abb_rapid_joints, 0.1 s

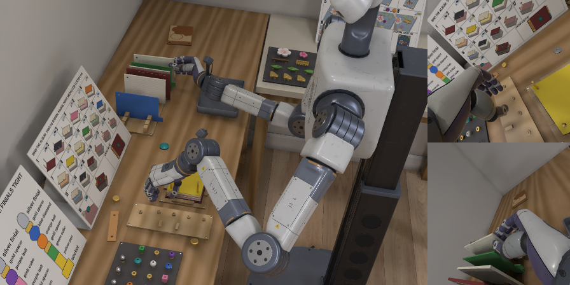R joints 5 0 12 93 -69 -34 151, 616 -420 110, 99 -11 -14, -10 -99 2, 0, tips 15 40 123, 20 55 124, 4 55 124, -13 54 122, -27 55 109. L joints 26 45 -41 122 24 -82 51, 498 201 95, 0 0 -100, -100 0 0, 31, tips 15 -24 125, 21 -70 126, 4 -70 126, -12 -70 122, -28 -72 110. Torso joints 734. Base. Camera 230 1342 1325, 9 -75 -66, -98 -17 6
T_ROB_R: MoveAbsJ [5.2,-0.4,12.4,92.8,-68.9,-33.5,151.3], vmax, fine, tool0;
T_ROB_R: g_MoveTo 0.0;
T_ROB_R: Set_thumb [15.2,40.5,122.5];
T_ROB_R: Set_index [19.7,55.1,124.4];
T_ROB_R: Set_middle [4.2,55.4,124.1];
T_ROB_R: Set_ring [-13.1,54.5,122.0];
T_ROB_R: Set_little [-27.0,54.6,108.9];
T_ROB_L: MoveAbsJ [25.9,44.7,-40.8,122.2,23.7,-82.4,50.8], vmax, fine, tool0;
T_ROB_L: g_MoveTo 31.0;
T_ROB_L: Set_thumb [14.7,-23.9,124.6];
T_ROB_L: Set_index [21.0,-70.0,125.6];
T_ROB_L: Set_middle [4.2,-69.9,125.8];
T_ROB_L: Set_ring [-12.4,-70.4,121.6];
T_ROB_L: Set_little [-27.6,-72.4,109.6];
Set_torso [734.0];
Set_base [0.0,0.0,0.0];

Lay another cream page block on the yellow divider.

T_ROB_R: MoveAbsJ [3.6,6.9,6.5,104.0,-54.6,-44.8,141.6], vmax, fine, tool0;
T_ROB_R: Set_thumb [17.5,58.9,114.2];
T_ROB_R: Set_index [19.9,44.1,119.7];
T_ROB_R: Set_middle [4.7,51.2,121.6];
T_ROB_R: Set_ring [-12.1,49.7,120.1];
T_ROB_R: Set_little [-27.1,54.6,108.9];
T_ROB_L: MoveAbsJ [26.0,44.7,-40.8,122.3,23.6,-82.6,50.9], vmax, fine, tool0;
T_ROB_L: g_MoveTo 30.9;
T_ROB_L: Set_thumb [14.7,-23.7,124.6];
T_ROB_L: Set_index [20.9,-69.4,125.7];
T_ROB_L: Set_middle [4.2,-69.8,125.9];
T_ROB_L: Set_ring [-12.4,-70.4,121.7];
T_ROB_L: Set_little [-27.5,-72.2,109.6];
Set_base [0.0,0.1,0.0];
